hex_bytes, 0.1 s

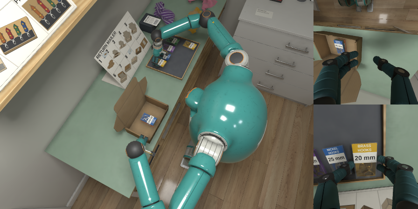R -45 1135 887, 1 100 -1, -50 0 -87, 51, tips 0 -35 145, 12 33 147, -12 33 146. L -137 1013 256, -4 95 30, -43 26 -87, 35, tips 0 26 146, 12 -25 147, -12 -25 147. Base. Camera 2032, -5 90 44, 100 5 0

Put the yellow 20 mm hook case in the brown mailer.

85088471F8008017F2B73800800800800800800800800800800800800800800800B98800800800800800800800800800800800800
